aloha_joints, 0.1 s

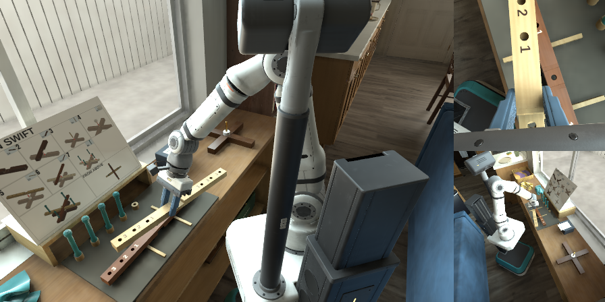R joints -61 8 132 38 35 -93, 189 387 126, -21 33 -92, 84 55 0, 32. Torso joints 380. Base. Camera -459 363 773, 80 -20 -57, -25 -97 -1
[-1.059, 0.141, 2.305, 0.661, 0.604, -1.627, 0.29, 0.380, 0.000, 0.000, 0.000]

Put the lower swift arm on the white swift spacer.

[-0.943, 0.046, 2.320, 0.590, 0.617, -1.423, 0.00, 0.380, 0.000, 0.000, 0.000]
